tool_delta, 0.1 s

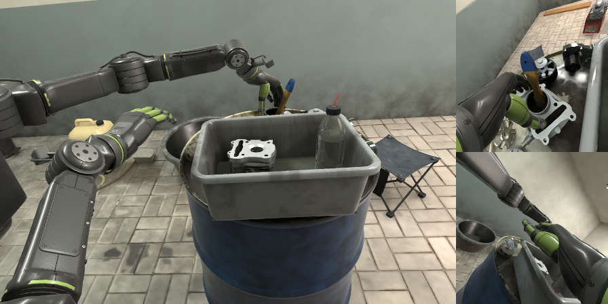R -200 339 558, 19 79 59, 20 -62 76, 14, tips 68 87 86, 29 112 119, 6 120 126, -19 113 120, -42 96 104. L 106 444 886, 10 98 -17, -72 -4 -69, 81, tips 15 1 125, 21 -95 126, 4 -95 126, -12 -96 122, -27 -93 108. Camera 549, -5 56 83, 100 8 0

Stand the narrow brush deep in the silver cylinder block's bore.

R500500500t501500501i500499500m500500500l500501500 L493501484501500500501t500500500i500500500m500500500r500500500l499497499
